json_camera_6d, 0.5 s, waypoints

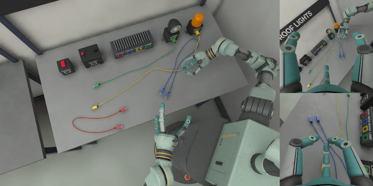R 262 -141 1087, -72 42 55, -25 -90 36, 20, tips 0 -30 146, 10 6 147, -11 6 147. L 122 90 771, 19 -88 44, 98 20 -3, 142, tips 0 82 147, 71 -41 147, -71 -41 147. Base. Camera 1129, 2 -25 -97
{"right": {"position": [0.262, -0.141, 1.087], "rotation": [-0.646, -0.128, -0.753, -0.247, -0.898, 0.365], "gripper": 0.020, "thumb": [0.000, -0.030, 0.146], "index": [0.010, 0.006, 0.147], "middle": [-0.011, 0.006, 0.147]}, "left": {"position": [0.122, 0.090, 0.771], "rotation": [0.061, -0.434, -0.899, 0.980, 0.196, -0.028], "gripper": 0.142, "thumb": [0.000, 0.082, 0.147], "index": [0.071, -0.041, 0.147], "middle": [-0.071, -0.041, 0.147]}, "base": [0.000, 0.000, 0.000]}

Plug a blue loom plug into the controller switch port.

{"right": {"position": [0.191, -0.048, 1.114], "rotation": [-0.386, 0.448, -0.806, -0.668, -0.739, -0.091], "gripper": 0.021, "thumb": [0.000, -0.030, 0.146], "index": [0.010, 0.006, 0.147], "middle": [-0.011, 0.006, 0.147]}, "left": {"position": [0.122, 0.090, 0.772], "rotation": [0.062, -0.432, -0.900, 0.980, 0.197, -0.027], "gripper": 0.142, "thumb": [0.000, 0.082, 0.147], "index": [0.071, -0.041, 0.147], "middle": [-0.071, -0.041, 0.147]}, "base": [0.000, 0.000, 0.000]}
